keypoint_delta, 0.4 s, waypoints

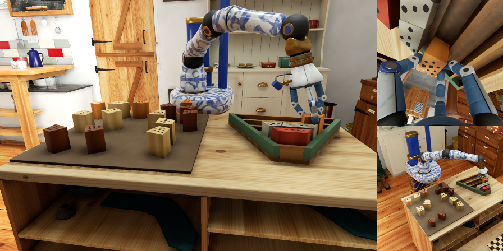R 358 192 681, 25 96 -13, 28 5 96, 31, tips 0 -46 147, 10 7 148, -10 8 147. Base. Camera 285, -1 30 95, 100 2 0

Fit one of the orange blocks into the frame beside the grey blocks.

R500510500504501514496499486t500501500i500496497m501495500 B500499500
